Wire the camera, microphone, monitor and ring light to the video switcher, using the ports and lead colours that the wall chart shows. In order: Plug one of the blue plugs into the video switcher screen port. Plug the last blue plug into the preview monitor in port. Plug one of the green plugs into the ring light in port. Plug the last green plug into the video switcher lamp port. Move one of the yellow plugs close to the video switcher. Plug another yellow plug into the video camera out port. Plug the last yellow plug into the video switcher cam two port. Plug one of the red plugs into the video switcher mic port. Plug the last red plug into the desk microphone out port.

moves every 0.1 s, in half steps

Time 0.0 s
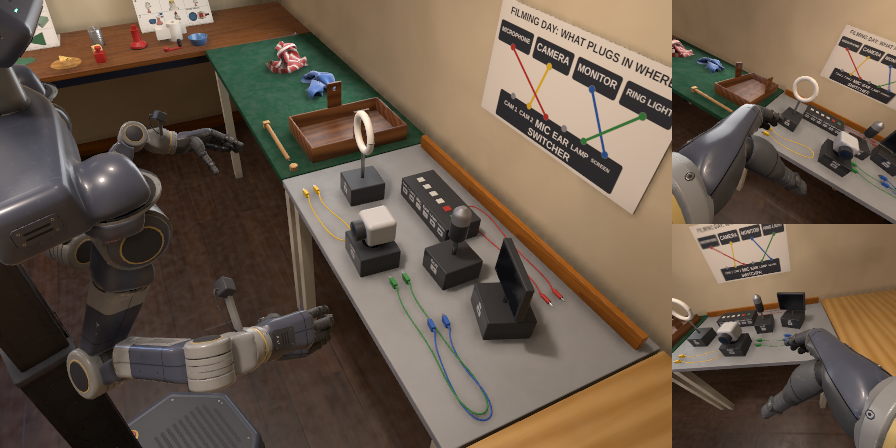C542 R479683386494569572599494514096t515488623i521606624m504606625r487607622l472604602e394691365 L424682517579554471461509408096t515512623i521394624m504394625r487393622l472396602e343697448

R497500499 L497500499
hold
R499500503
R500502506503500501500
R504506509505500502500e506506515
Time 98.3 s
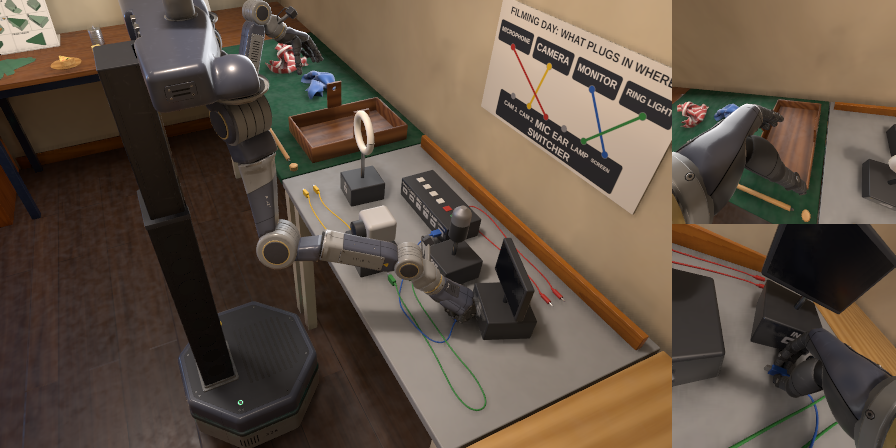C542 R574750440514599508595489472010t515533625i524556626m506559626r490540566l478539559e464693445 L475665627537591479449500414096t515512623i521394624m504394625r487393622l472396602e423689591

Rt504532486i497488494m499485492r500500497l501500497
Rt506542478i496483491m498480490
R496492500t506539479i496481491m498481490r500500497
R495488498501504502500r500500497l501500498
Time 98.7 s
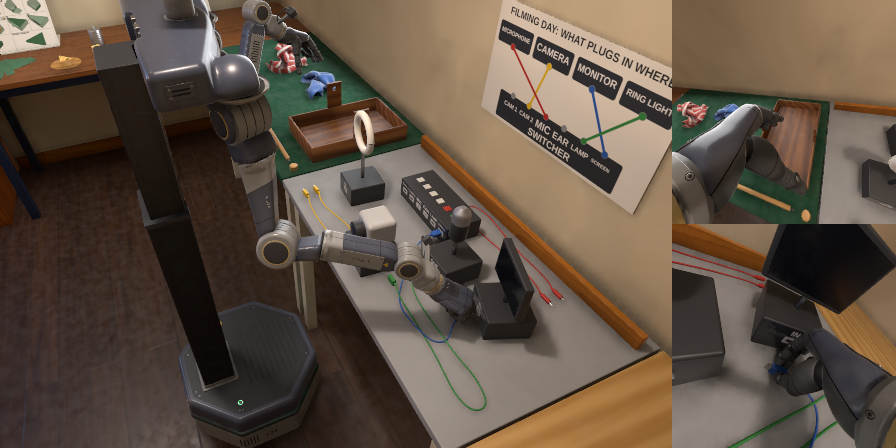C542 R574750440513599508595489472005t516537624i523557625m509558625r490540563l479539557e464693445 L475665627537591479449500414096t515512623i521394624m504394625r487393622l472396602e423689591

R494484496502510506500t505537479l501500498
R494484496504514509500r500500497l500500498
R494488496505522513500r500500497l500500498
R496492495506526515500
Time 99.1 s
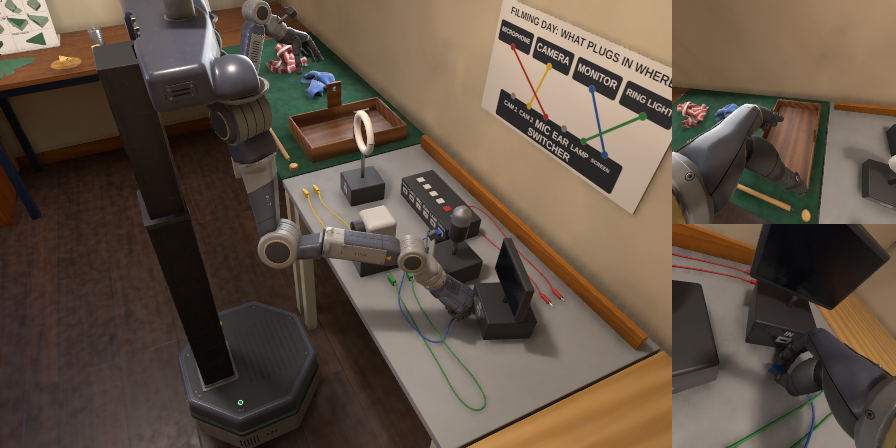C542 R573747439508599510592497461005t516538624i522557625m509557625r490540560l479539554e466693445 L475665627537591479449500414096t515512623i521394624m504394625r487393622l472396602e423689591

R497496493509528516500r500501498l500501498
R496498491511528515500
R496498491511528515500
R496496491511528515500m496481489r499501499l500501499
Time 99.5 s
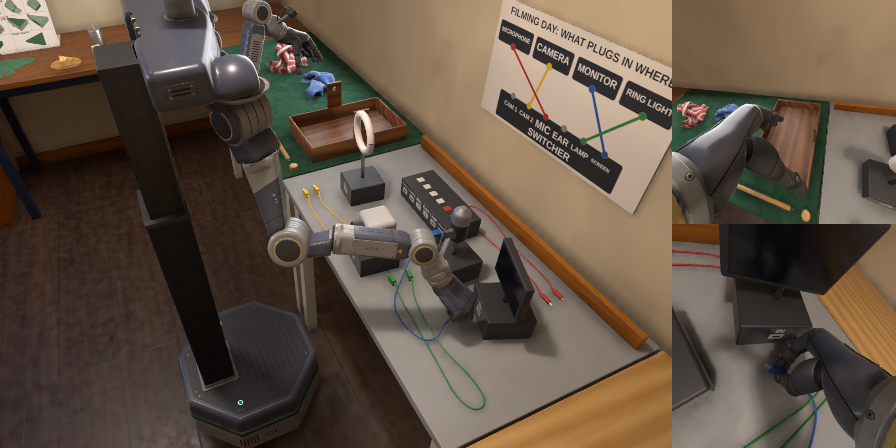C542 R572747438499599517581511442005t516538624i522557625m509557625r491540558l479540552e472691444 L475665627537591479449500414096t515512623i521394624m504394625r487393622l472396602e423689591

R497496493512528514500
R497500493512528513500e530484488
R499502492513528512500r500501499l500501499
R498502490515528511500
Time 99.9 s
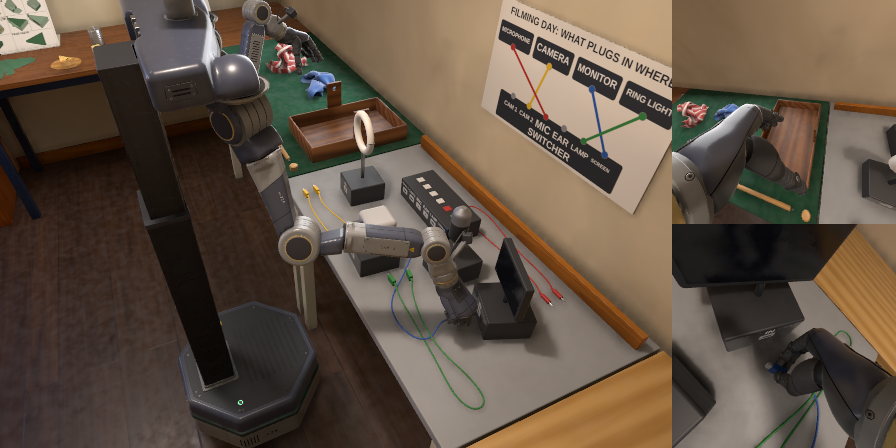C542 R572747437494596527565524428005t516538624i522557625m507557625r490541557l478541551e478687442 L475665627537591479449500414096t515512623i521394624m504394625r487393622l472396602e423689590

R499502492515528511500
R501502491515528509500
R499504492516528508500
R499504492516528508500
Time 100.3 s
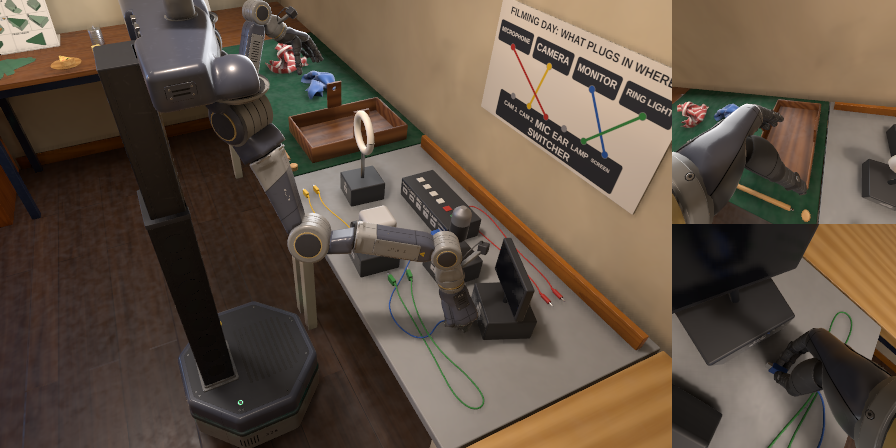C542 R572748435494592540546538420005t516538624i522557625m507557625r490542556l478542551e483685442 L475665627537591479449500414096t515512623i521394624m504394625r487393622l472396602e423689590

R499504492516526507500
R499502492515524505500
R497500493510518503500t504536480r500501499
R498500496507512501500
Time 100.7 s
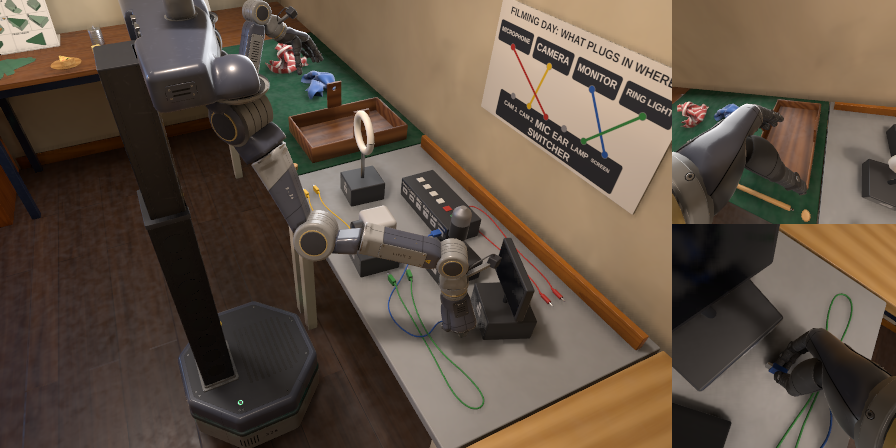C542 R572748434499587550530548417005t516538624i522557625m507557625r490542556l478542551e486683441 L475665627537591479449500414096t515512623i521394624m504394625r487393622l472396602e423689590

hold
hold
hold
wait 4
R496502502
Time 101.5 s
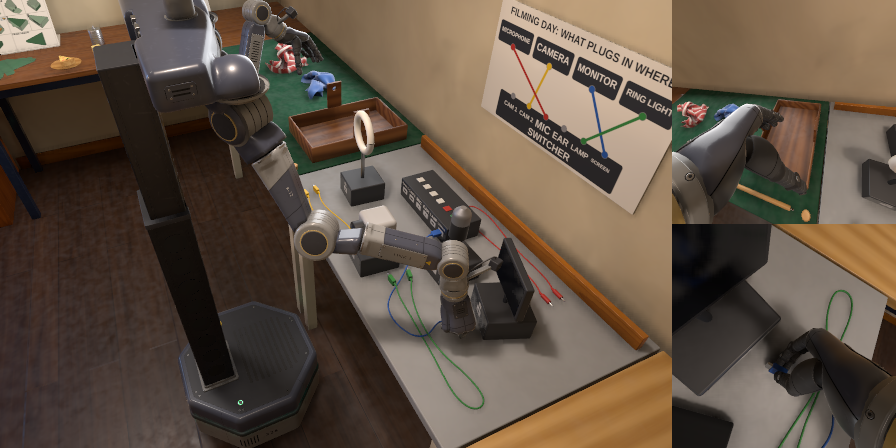C542 R573749434500586551527549418005t516538624i522557625m507557625r490543555l478542551e487682441 L475665627537591479449500414096t515512623i521394624m504394625r487393622l472396602e423689590

R496506502497500499500t502529486i499484493m498485492
R498502501490496497500t500510497i500495498m499495498
R500496500483492496500t500499500i499501500m500501500
R500496500475496493500t500498500i498502500m500502500
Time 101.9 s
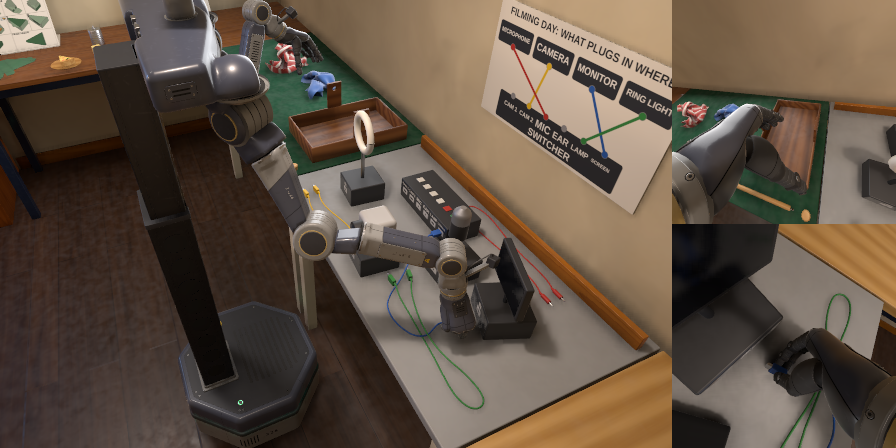C542 R573749434500589545531543415007t515536624i522558625m507558625r490543555l478542551e486683442 L475665627537591479449500414096t515512623i521394624m504394625r487393622l472396602e423689590

R498496501470502491500t500501500i499500500m500500499
R496498500468504489500t500500499i500501500m500501500
R496500500468504489500t500496500i500505500m500504500r500500501
R496502502470504491500t500488499i501512499m500512500r500499502l500499501
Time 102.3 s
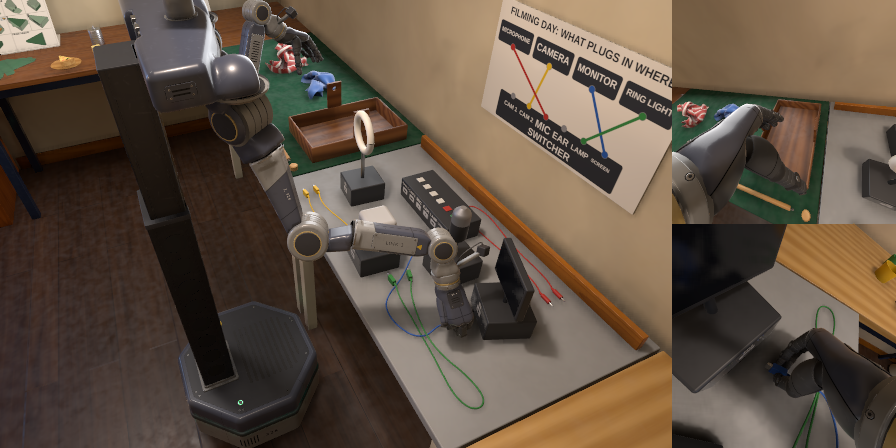C542 R573750433507597523531520407012t515534624i522560626m507561625r490543556l478542551e481687445 L475665627537591479449500414096t515512623i521394624m504394625r487393622l472396602e423689590

R497502503475504491500t500489500i501509500m500510500r500498506l501498505
R499500503485502495500t500493500i502505500m499505500r500499504l500498504
Rr500499507l501498506
Rt500500501
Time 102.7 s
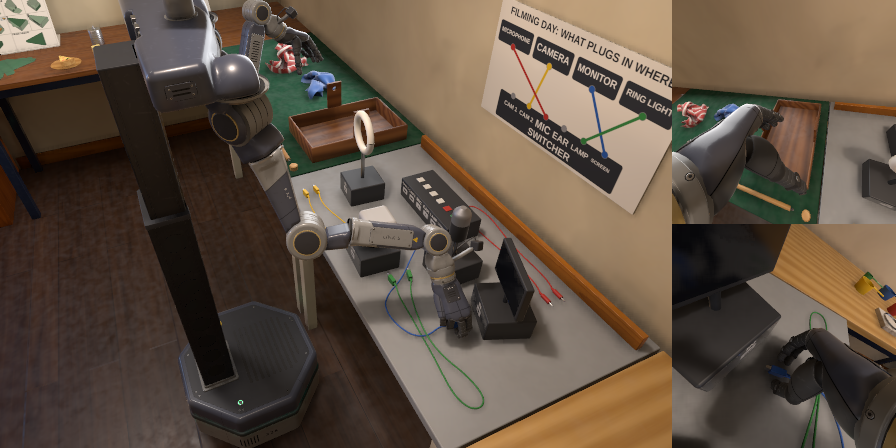C542 R573750433511599511530507405031t515524624i523569625m506569625r490541561l478539556e480688447 L475665627537591479449500414096t515512623i521394624m504394625r487393622l472396602e423689590

Rr500499504l501500504
Rt500501500r500500502l500500502
hold
R497496499t500504500i500496500m500497501
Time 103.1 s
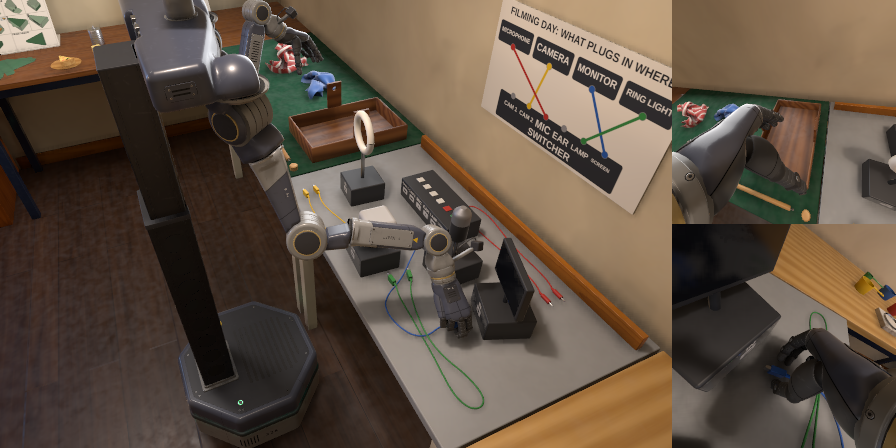C542 R573750433511599511530507405030t515525624i524569625m506569625r490540566l479539559e480688447 L475665627537591479449500414096t515512623i521394624m504394625r487393622l472396602e423689590

R497482499t500506499i500498500m500498500
R497470499t501516496i499493498m500494498r500500498l500501498e498498490
R503474490508494499500t500502500i500499500m500498500r499500500l501500500
R508484482516486498500t501510497i499494498m500494498r500500499l500500499
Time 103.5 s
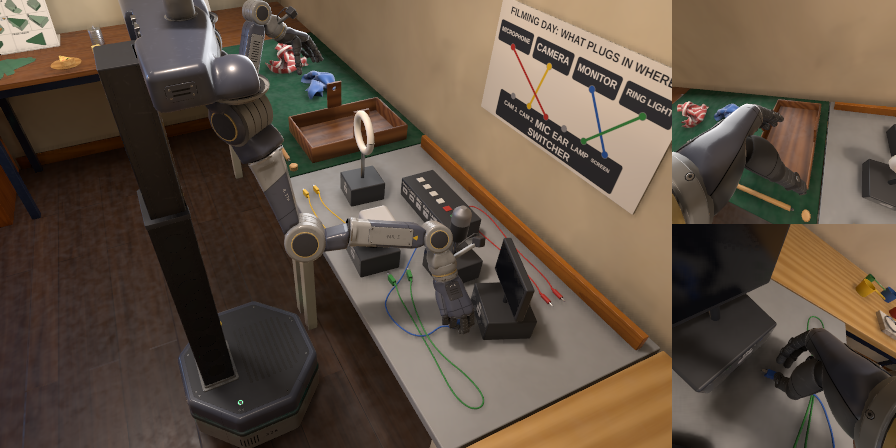C542 R573745431511598515533511406016t516534623i523564625m506565625r490540565l479539559e480688445 L475665627537591479449500414096t515512623i521394624m504394625r487393622l472396602e423689591

R508494477520480496500t499495502i501501501m500499501r500500501l500500501
R508500477518480497500t500504499i500498500m500497499
R505502485510488498500t501514495i499493498m500493497r500501498l500500498
R500506496t499495501i500500501m500501501r500500501l501500501
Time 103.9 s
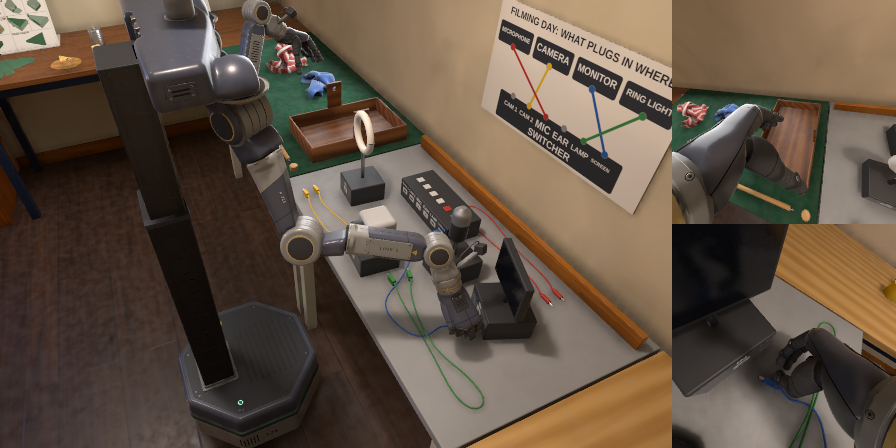C542 R575746428510596527544520412001t516543620i523559623m506558622r490541564l478539558e479687442 L475665626537591479449500414096t515512623i521394624m504394625r487393622l472396602e423689591

R498510501t499491503
R497510503
R497504503502500499500
R496500506503500501500m500501500
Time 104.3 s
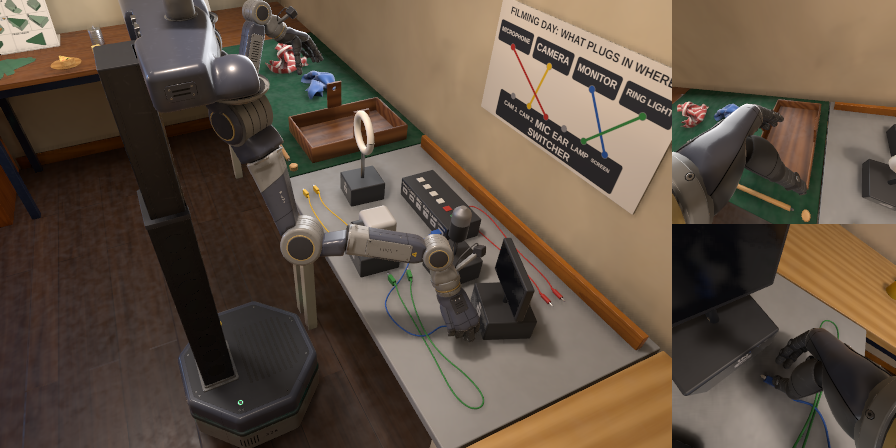C542 R575747429510596527544520412018t515531625i523563626m506563625r490540566l479539560e479687442 L475665627537591479449500414096t515512623i521394624m504394625r487393622l472396602e423689591

R493498509
R492498512t500499500
R494498511
R494500511
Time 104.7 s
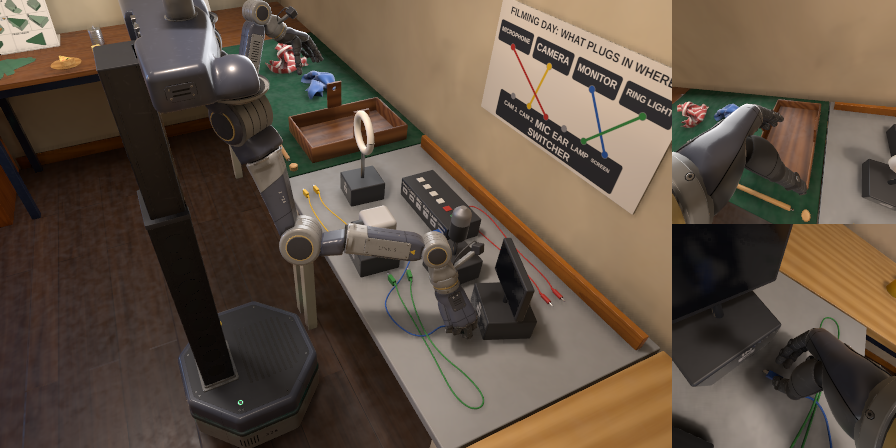C542 R574747431510596527544521412019t515530625i523563626m506564625r490540566l479539560e478688443 L475665627537591479449500414096t515512623i521394624m504394625r487393622l472396602e423689591

R492502512502500499500
R491504510
R495504509500500500500
R495506509
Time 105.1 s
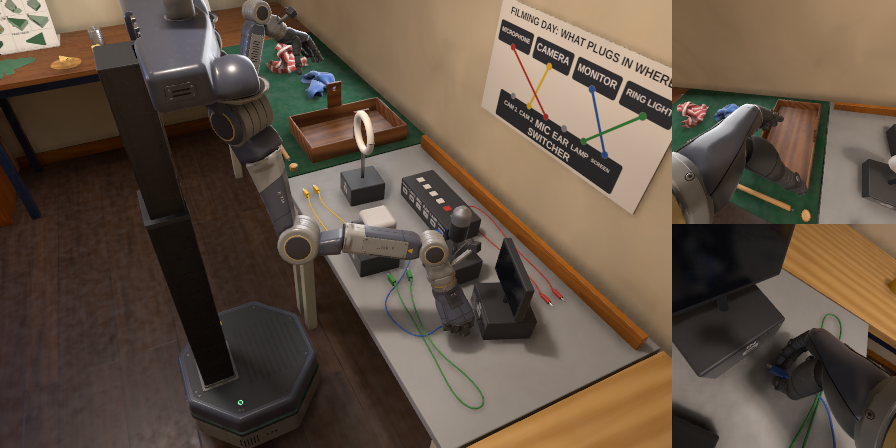C542 R573748433510596528544521413019t515530625i523563626m506564625r490540566l479539560e477689444 L475665627537591479449500414096t515512623i521394624m504394625r487393622l472396602e423689591

R495506509497500499500
R494504507
hold
hold
hold
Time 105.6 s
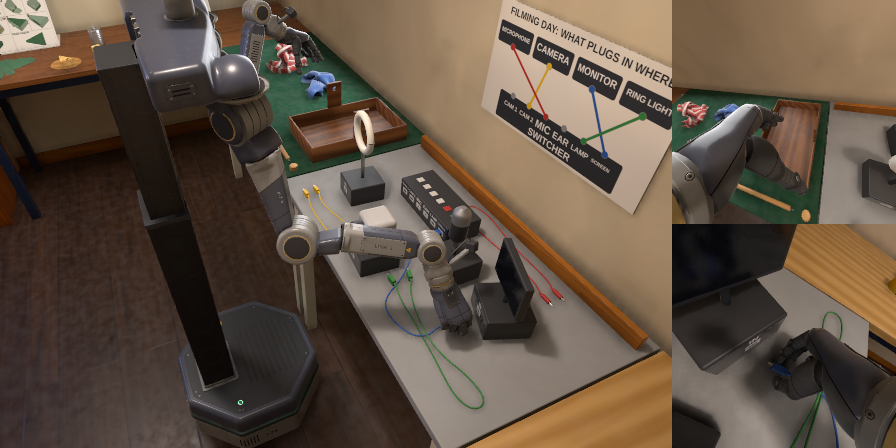C542 R572749434510596527544520412019t515530625i523563626m506564625r490540566l479539560e476689445 L475665627537591479449500414096t515512623i521394624m504394625r487393622l472396602e423689591

R499492498
R499484498499500503500
R502480495496498510500
R508482493492496516500
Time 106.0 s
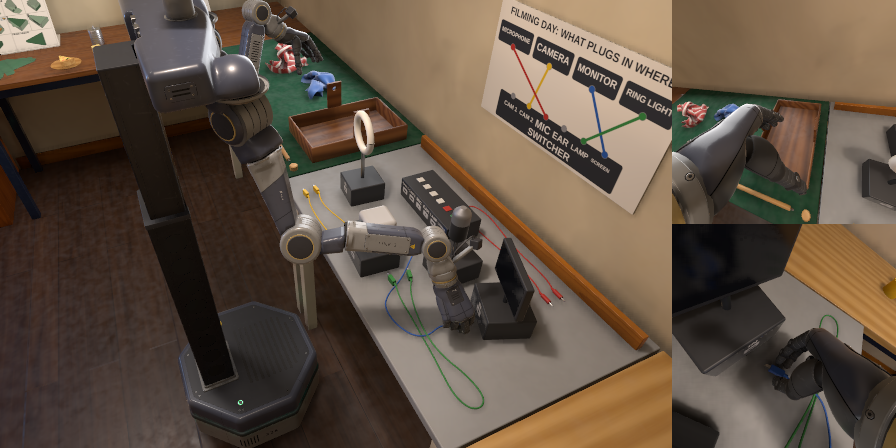C542 R573746433505597525544520412019t515530625i523563626m506564625r490540566l479539560e478688444 L475665627537591479449500414096t515512623i521394624m504394625r487393622l472396602e423689591

R504488494493498514500
hold
hold
hold
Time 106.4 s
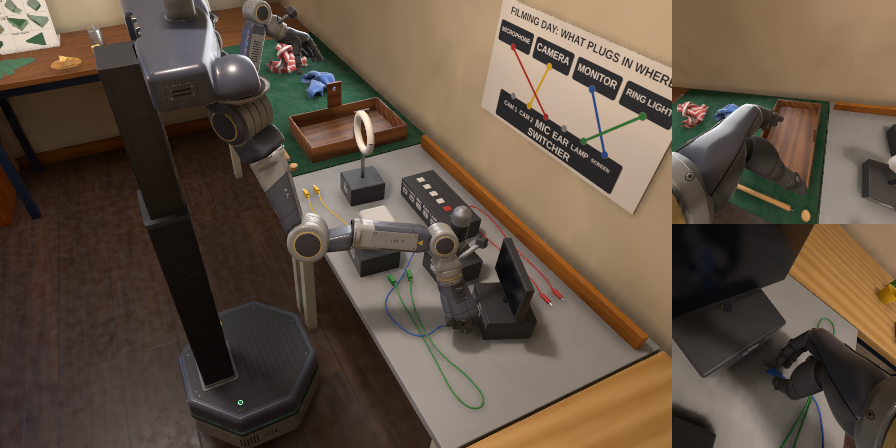C542 R573746433500597522543520412019t515530625i523563626m506564625r490540566l479539560e482686443 L475665627537591479449500414096t515512623i521394624m504394625r487393622l472396602e423689591

R505498487500498500500
R512498476499496503500
R514498471498496505500
R512500471
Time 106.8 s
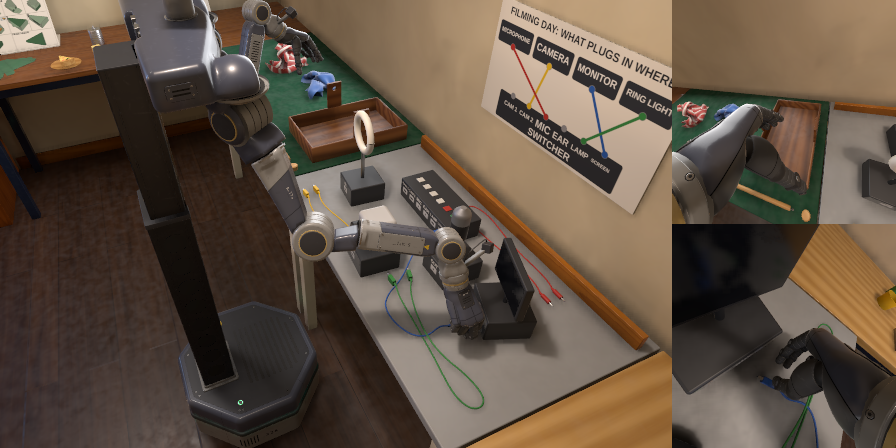C542 R576746428497598522545520413019t515530625i523563626m506564625r490540566l479539560e485684442 L475665627537591479449500414096t515512623i521394624m504394625r487393622l472396602e423689591

R508500482
R500504494
R496508502498500501500
R495512504497500499500
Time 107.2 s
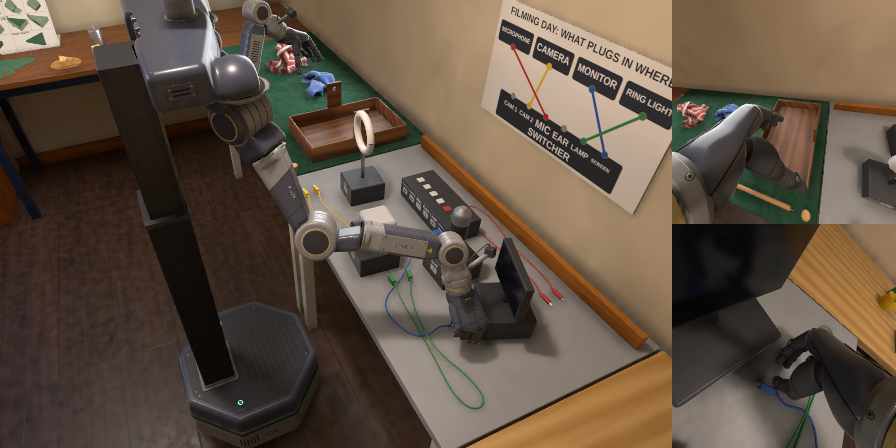C542 R576747426497598521545520413019t515530625i523563626m506564625r490540566l479539560e487683441 L475665627537591479449500414096t515512623i521394624m504394625r487393622l472396602e423689591

R497508503
R495504504501500502500
R496498506503498503500
R496498506
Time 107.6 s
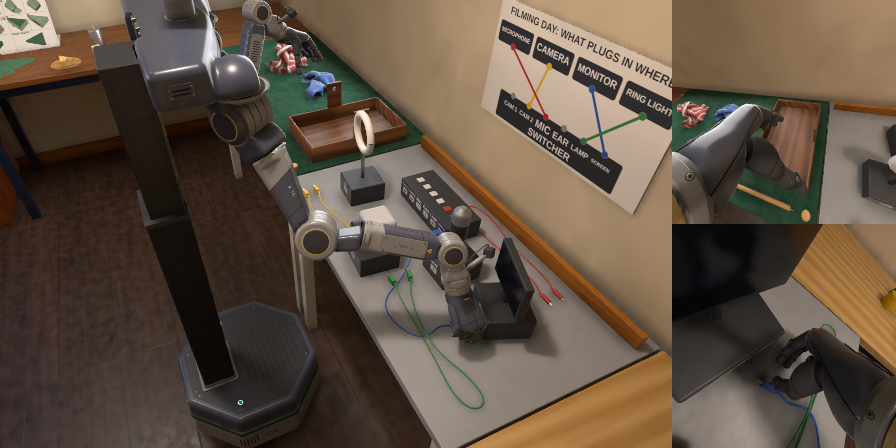C542 R576748427496597522545521413019t515530625i523563626m506564625r490540566l479539560e487683442 L475665627537591479449500414096t515512623i521394624m504394625r487393622l472396602e423689591

R495498504502500499500
R495498504
R497498503
R497498503501500502500
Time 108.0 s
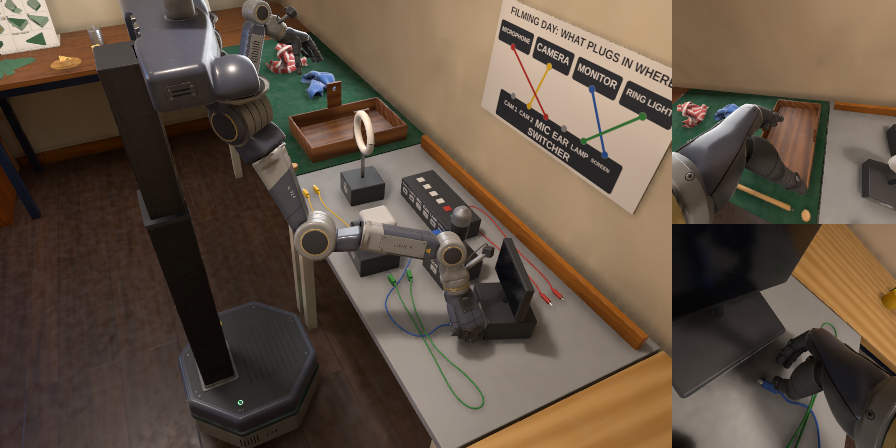C542 R575748428496597523545522413019t515530625i523563626m506564625r490540566l479539560e486683442 L475665627537591479449500414096t515512623i521394624m504394625r487393622l472396602e423689591

R495498504503500501500
R495498504
R495498504
R496498506
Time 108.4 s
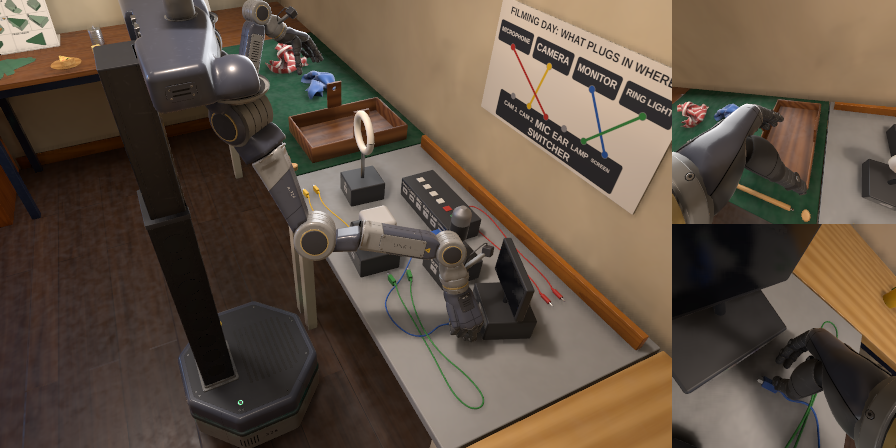C542 R575748429496597524545523414019t515530625i523563626m506564625r490540566l479539560e486684442 L475665627537591479449500414096t515512623i521394624m504394625r487393622l472396602e423689591

R494500507501500502500
R494500507503500501500
R494500507e500498494
R494500507
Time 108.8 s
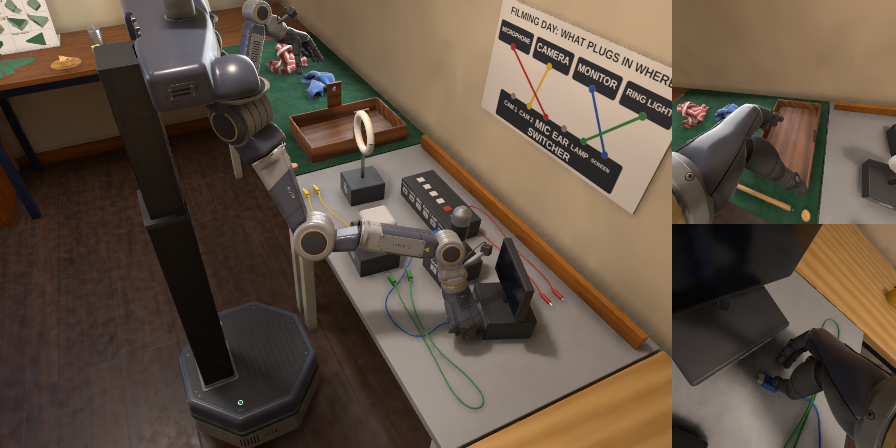C542 R574749431495597525545524414019t515530625i523563626m506564625r490540566l479539560e485684442 L475665627537591479449500414096t515512623i521394624m504394625r487393622l472396602e423689591

R494500507
R493502509497500499500
R492502512
R493502509
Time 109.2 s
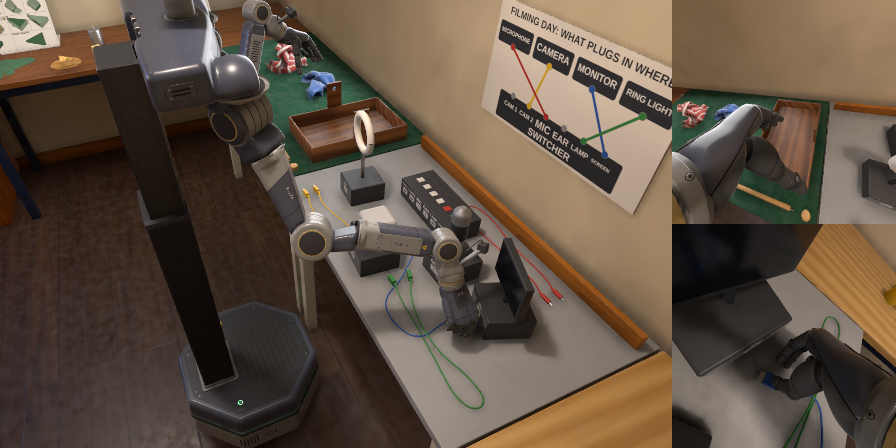C542 R573749433496597524545523414019t515530625i523563626m506564625r490540566l479539560e484685442 L475665627537591479449500414096t515512623i521394624m504394625r487393622l472396602e423689590

R496500506
hold
hold
hold
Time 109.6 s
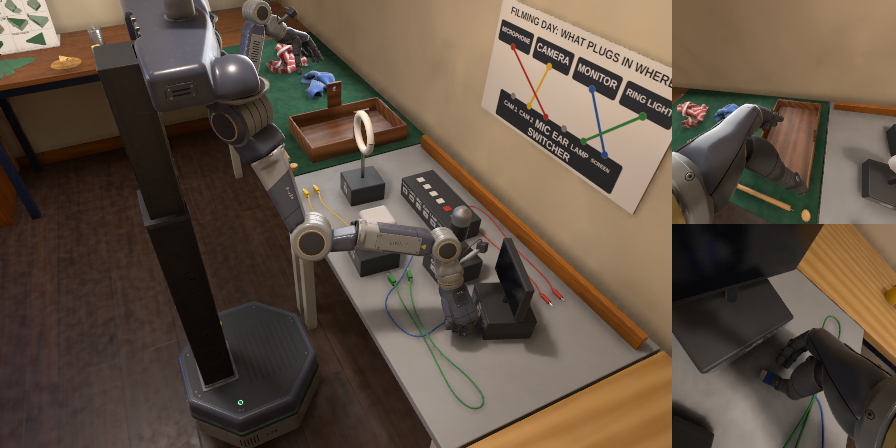C542 R573750433496597524545523414019t515530625i523563626m506564625r490540566l479539560e484685443 L475665627537591479449500414096t515512623i521394624m504394625r487393622l472396602e423689590

R495500504500496500500
R496500510503492501500
R494500511
R493500509500498500500
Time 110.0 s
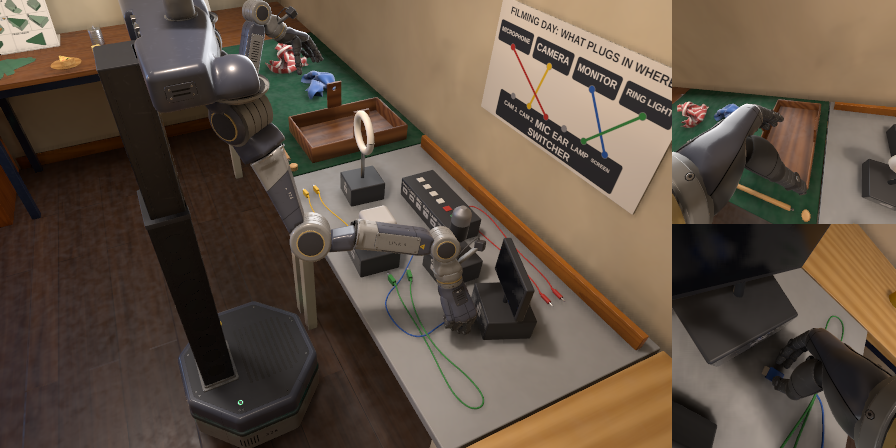C542 R572750435494597524548524416019t515530625i523563626m506564625r490540566l479539560e483685443 L475665627537591479449500414096t515512623i521394624m504394625r487393622l472396602e423689590

R493500509497500499500
R493500509495500498500
R493500509491500493500
R493500509485502491500
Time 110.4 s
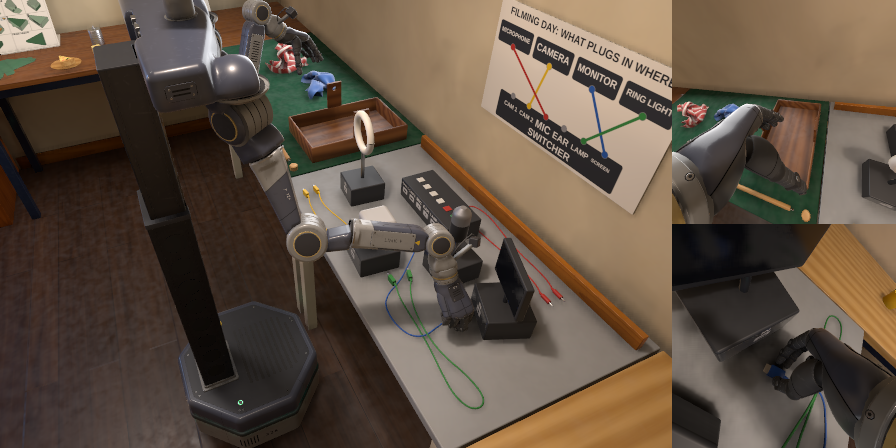C542 R571750437498598519548518414019t515530624i523563626m506564625r490540566l479539560e481687444 L475665627537591479449500414096t515512623i521394624m504394625r487393622l472396602e423689591

R492502507478502488500
R493504509472502485500
R493504509472502485500
R495502509475502486500
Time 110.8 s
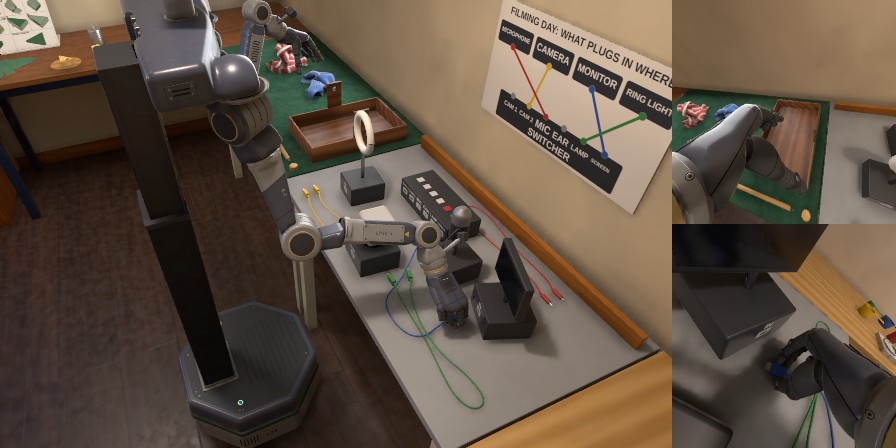C542 R571751438508600499548496412019t515529625i524563626m506564625r490540566l479539560e476690447 L475665627537591479449500414096t515512623i521394624m504394625r487393622l472396602e423689591

R495502504485502491500
hold
hold
hold
hold
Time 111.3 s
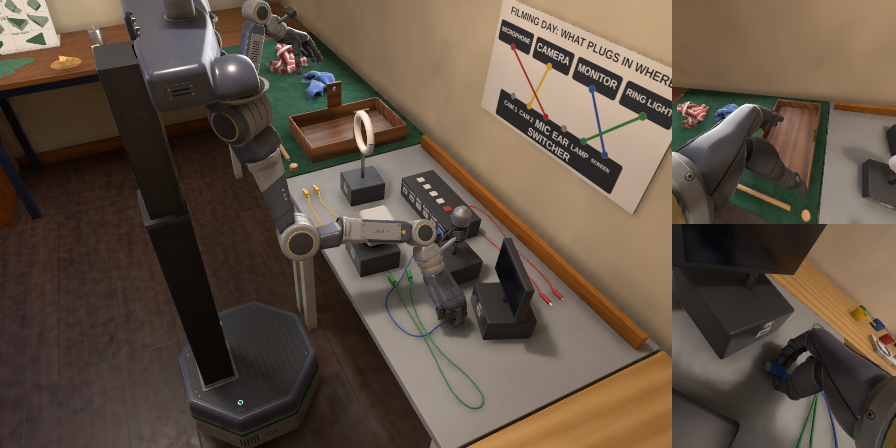C542 R571751439511599495547491412019t515529625i524563626m506564625r490540566l479539560e475691449 L475665627537591479449500414096t515512623i521394624m504394625r487393622l472396602e423689591

R497502497507494497500t500501500
R497504497516490491500
R496506495520494490500
R496508495519498488500
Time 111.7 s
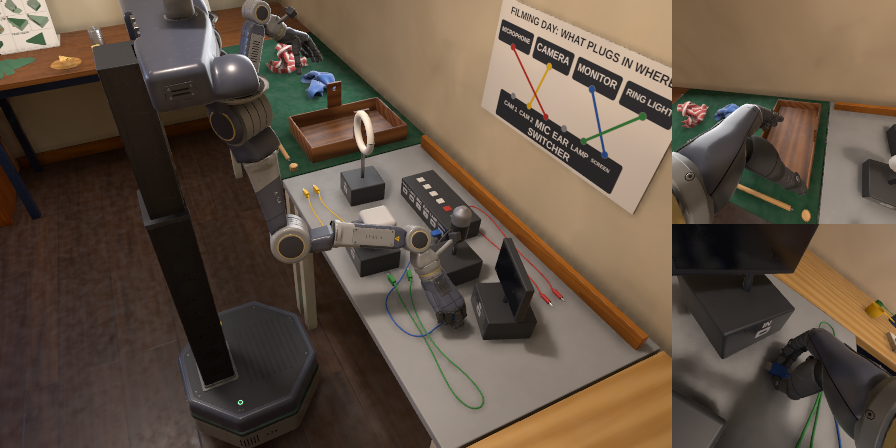C542 R571751438517598507551497414019t515530625i524564626m506564625r490540566l479539560e471692448 L474665627537591479449500414096t515512623i521394624m504394625r487393622l472396602e423689590

hold
hold
R498508501502500499500
hold
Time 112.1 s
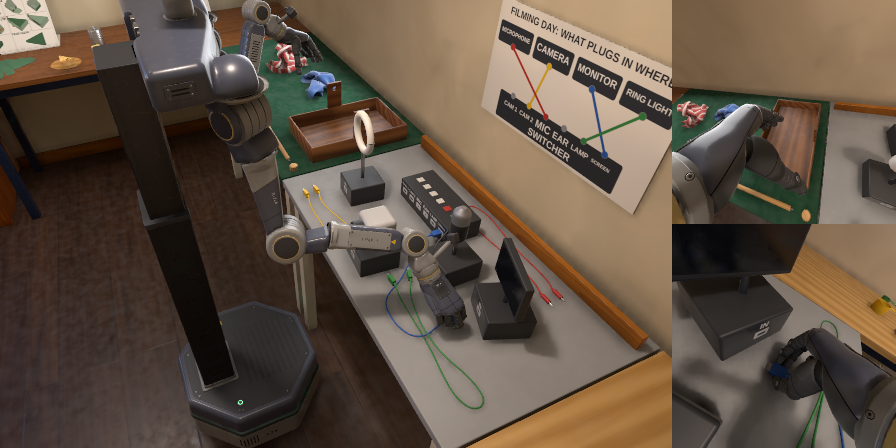C542 R571751438520598510551498414019t515530625i524564626m506563624r490540566l479539560e469693449 L475665627537591479449500414096t515512623i521394624m504394625r487393622l472396602e423689590

Rm500501502
R498508501501500502500
R498508501499500507500t501501499
R499508503498498512500i500494499
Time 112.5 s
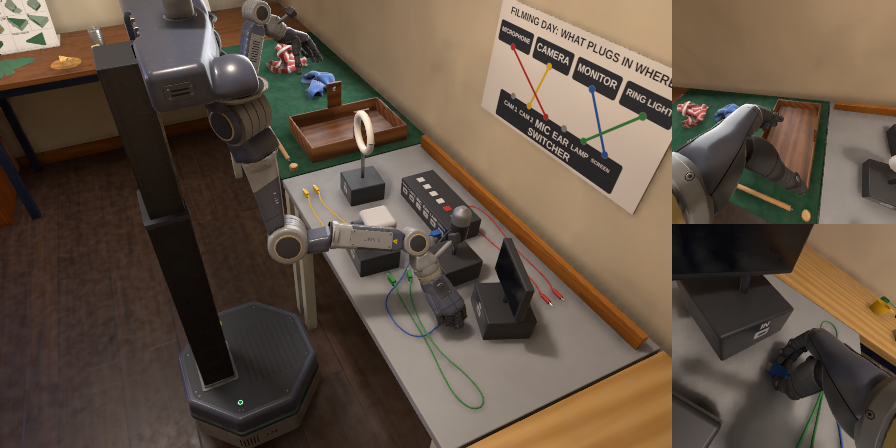C542 R571751438517598508551499414019t515530624i524563626m506563625r490540566l479539560e470692448 L475665627537591479449500414096t515512623i521394624m504394625r487393622l472396602e423689590

R499508503499498509500t500501500m500502501
Ri500499500m500501501
Rt501517495i499495498m500494498r500500498l500500498
Rt504532487i498487495m500487495r500500497
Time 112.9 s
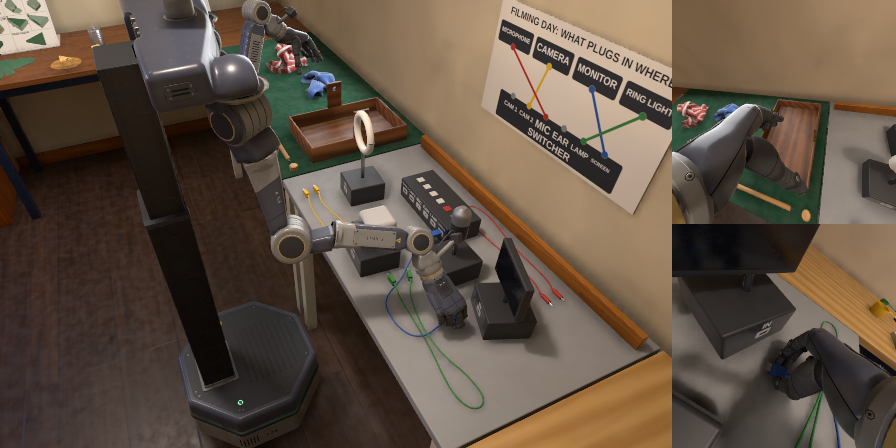C542 R571751438514599508552500414016t515531624i524561625m506562624r490540565l479539559e471692448 L475665627537591479449500414096t515512623i521394624m504394625r487393622l472396602e423689590

Rt506540480i497481492m499482492r500500497l500500497
Rt505537481i496480492m499482492r500500497
Rt505537481i496479491r500500497l501500497
Rr500500497
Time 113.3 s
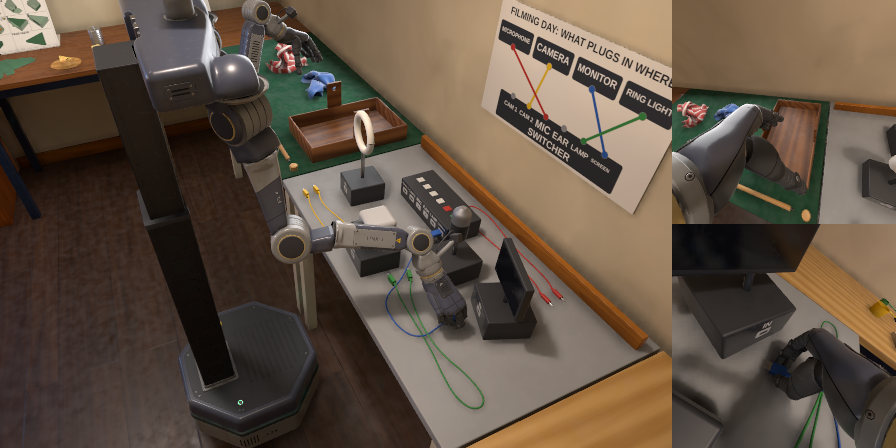C542 R571752438514599508552500414014t515533624i524561625m507562624r490540562l479539556e471692448 L475665627537591479449500414096t515512623i521394624m504394625r487393622l472396602e423689591

Rm498482492r500500497l501501498
R496502502r500500497l500500498
R496496502
R497484499501502502500t506537481m498481491r500501498l500500498
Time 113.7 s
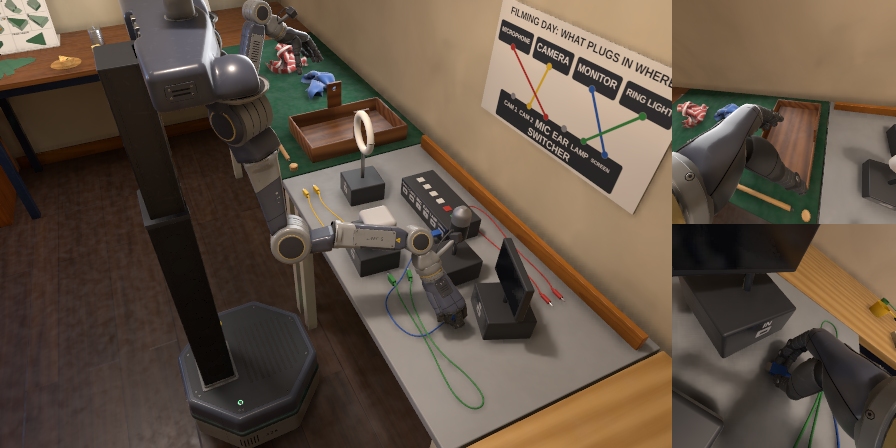C542 R570751438513599509551500414014t515533624i525561625m507562624r491540559l479540553e471692448 L475665627537591479449500414096t515512623i521394624m504394625r487393622l472396602e423689591

R499470498500504500500t505535483i495481492m498482492r500501498l500501498
R503462501502510499500t504528488i496485494m499486494
R504462500502516499500t504527489m500487494r499501499l500501499e520490492
R509470501502524499500r499501499l500501499
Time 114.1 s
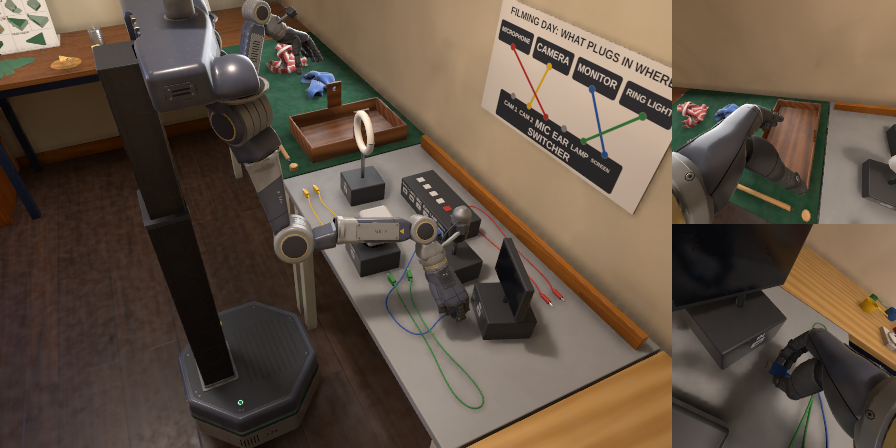C542 R572743438515599508543501410014t516532624i523561625m506561624r490541557l478541551e473691447 L475665627537591479449500414096t515512623i521394624m504394625r487393622l472396602e423689591

R512480497500530500500
R513490499499534498500
R513498501501536497500r500502499
R513504501501534497500
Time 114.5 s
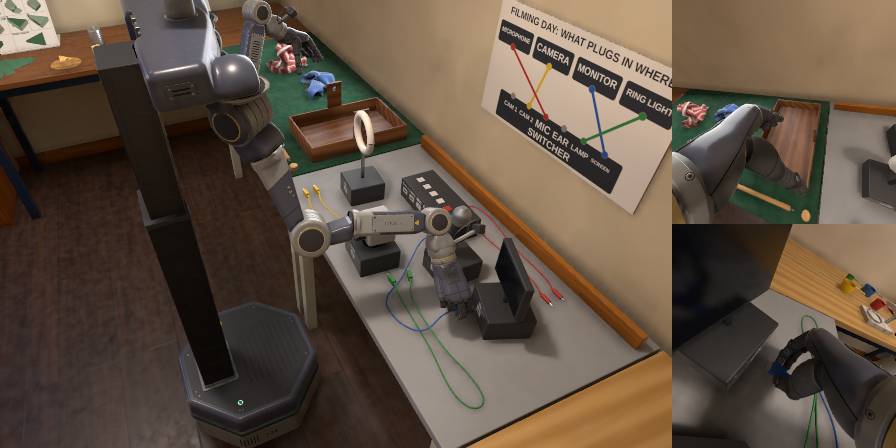C542 R575742438518598504518501402014t516532624i523561625m506561624r490543556l478541551e482688448 L475665627537591479449500414096t515512623i521394624m504394625r487393622l472396602e423689590

R512506502499528498500
R509506501499520498500
R506504500500512500500
hold
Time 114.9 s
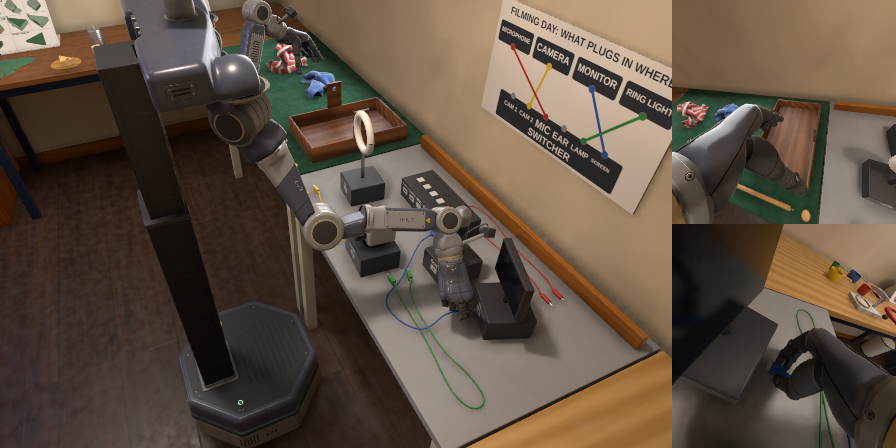C542 R577744438519598501505501400014t516532624i523561625m506561624r490543556l478541551e489684450 L475665627537591479449500414096t515512623i521394624m504394625r487393622l472396602e423689590

hold
R496500500500500500500
hold
R500498500
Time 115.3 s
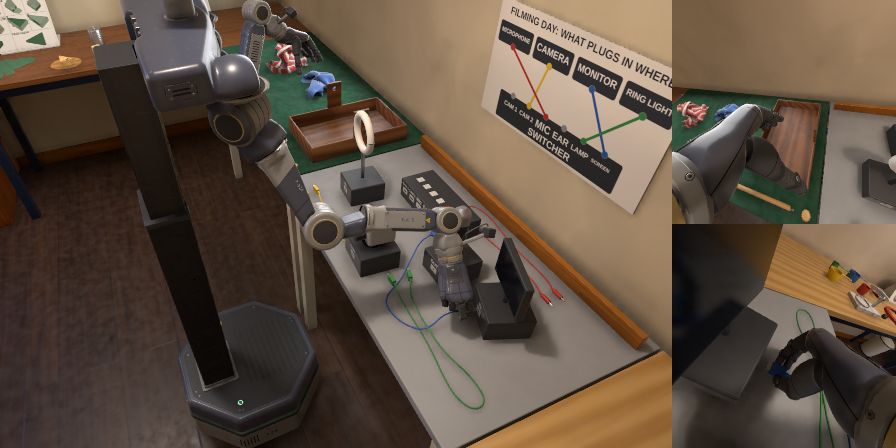C542 R577744438518598501504501400014t516532624i523561625m506561624r490543556l478541551e489684451 L475665627537591479449500414096t515512623i521394624m504394625r487393622l472396602e423689590

R504498500500502500500
R509498501
R511498500499504503500
R510498498
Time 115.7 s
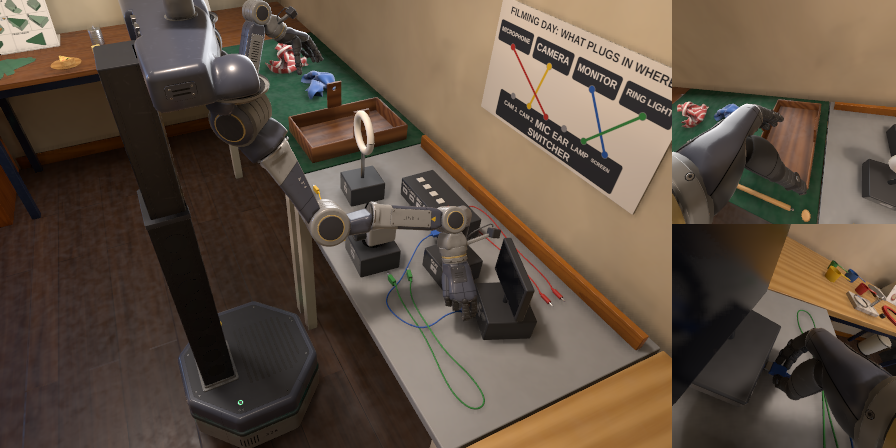C542 R579744438517599500502500400014t516532624i523561625m506561624r490543556l478541551e492682451 L475665627537591479449500414096t515512623i521394624m504394625r487393622l472396602e423689590

R508498499499502498500
R509498501500500494500
R509498501501500491500
R509498501501500491500
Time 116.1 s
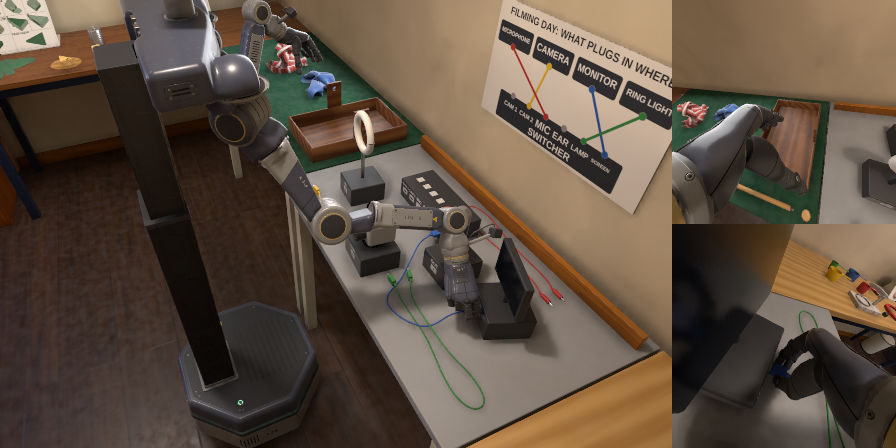C542 R581744438521598500502500400014t515532624i523561625m506561624r490543556l478541551e493682452 L475665627537591479449500414096t515512623i521394624m504394625r487393622l472396602e423689590

R511498500501504491500t504531486i498484493m499486493
R513498501501506491500t505535483i497482493m499484492
R513496501499506492500t507538481i497481492m499482491
R514496503499504492500
